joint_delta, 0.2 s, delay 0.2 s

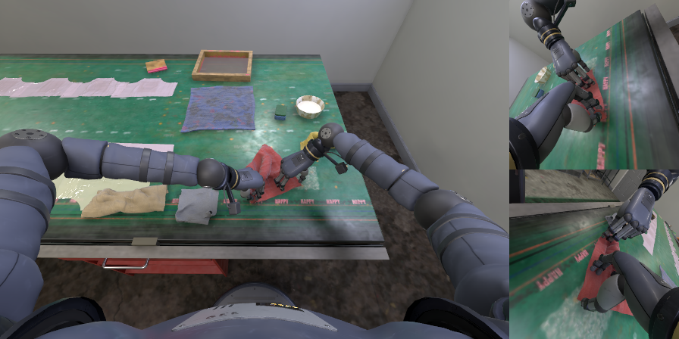R joints 47 31 -60 72 92 -76 -83, 504 -128 865, 0 1 -100, -34 94 1, 58, tips 14 7 124, 24 81 126, 6 80 125, -10 41 66, -21 39 60. L joints 75 32 -112 107 43 -31 37, 440 5 890, 2 -3 -100, -46 89 -3, 0, tips 17 -41 123, 25 -55 126, 7 -53 125, -10 -43 56, -22 -42 51. Torso joints 799. Base. Head 0 55. Camera 121 1 1499, 57 0 -82, 0 -100 0

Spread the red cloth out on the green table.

R498499500494500501495475t501520498i499491499m500492498r500500497l501500497 L501500499499501501499500t500484494i497512495m499509495r500500500l500500500 B500500500
